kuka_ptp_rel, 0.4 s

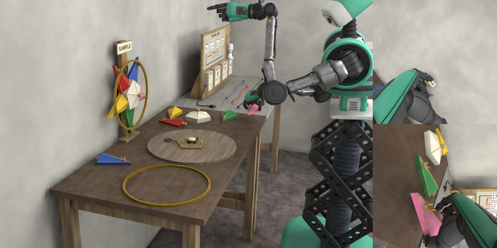R joints 18 28 -36 113 -19 -97 25, 460 -244 64, -5 -59 -81, 100 -9 0, 36, tips 15 12 124, 15 81 125, 6 44 64, -10 41 57, -21 40 52. L joints 64 18 -12 120 12 -88 100, 555 158 610, 77 -63 -13, -64 -76 -10, 72, tips 15 12 123, 15 -106 124, 6 -44 74, -10 -40 66, -21 -39 60. Torso joints 296. Base. Camera 112 1918 720, 30 -90 -33, -95 -32 0

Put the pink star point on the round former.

R: PTP_REL {A1 2.45, A2 0.47, A3 0.30, A4 2.68, A5 1.75, A6 -3.80, A7 -1.89}
R: GRIP(21.7)
R: SET_middle({middle_x 0.0, middle_y 1.0, middle_z -0.8})
R: SET_ring({ring_x -0.9, ring_y 0.8, ring_z -0.6})
L: PTP_REL {A1 -0.06, A2 0.01, A3 0.00, A4 0.03, A5 -0.01, A6 0.02, A7 0.01}
L: GRIP(71.6)
